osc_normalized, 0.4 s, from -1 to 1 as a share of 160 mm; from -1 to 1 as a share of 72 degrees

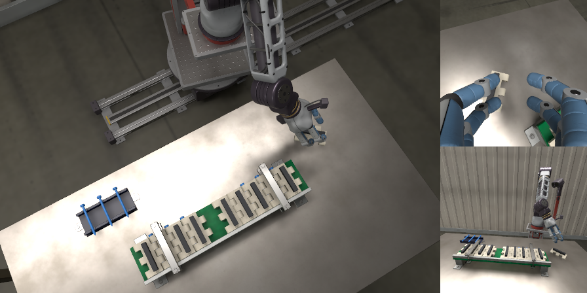R 811 138 139, 28 55 -78, 96 -23 18, 35, tips 18 -26 147, 18 26 146, -18 26 146, -18 -26 147. Base. Camera 1058 -213 1091, -28 7 -96, 26 96 0

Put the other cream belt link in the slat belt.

[-0.105, 0.207, -0.260, 0.064, 0.105, -0.146, 0.44, 0.000, 0.000, 0.000, 0.000, 0.000, 0.000, 0.000, 0.000, 0.000, 0.000, 0.000, 0.000, 0.000, 0.000, 0.000]
